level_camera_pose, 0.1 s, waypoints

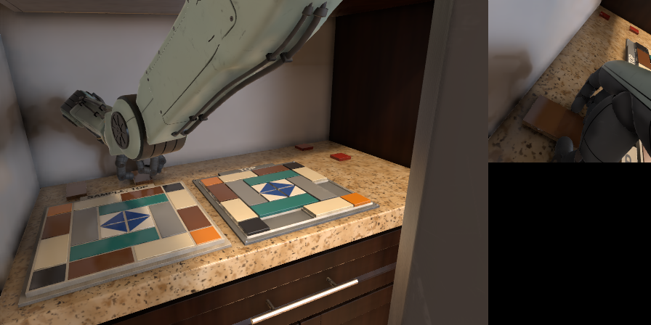R -305 336 871, -9 98 18, 90 0 44, 25, tips 22 25 130, 23 85 130, 8 53 83, -13 49 74. Base. Camera 341, -1 32 95, 100 3 0
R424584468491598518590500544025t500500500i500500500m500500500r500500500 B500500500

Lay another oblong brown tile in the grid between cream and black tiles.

R427579465491598518590500544011t500512496i502489496m500500495r500501497 B499500500
